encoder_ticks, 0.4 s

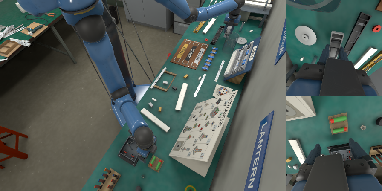R joints 33 7 107 0 -114 -33, 406 -423 61, 0 0 -100, 0 -100 0, 94. L joints 44 38 59 -3 -94 -132, 490 629 62, 0 7 -100, -100 -5 0, 32. Torso joints 599. Base. Camera 582 -574 908, -37 42 -83, 85 51 -12
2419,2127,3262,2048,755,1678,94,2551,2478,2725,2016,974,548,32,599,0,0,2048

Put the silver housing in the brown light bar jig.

2419,2127,3262,2048,755,1678,94,2523,2365,2929,2003,849,1019,24,599,0,0,2048
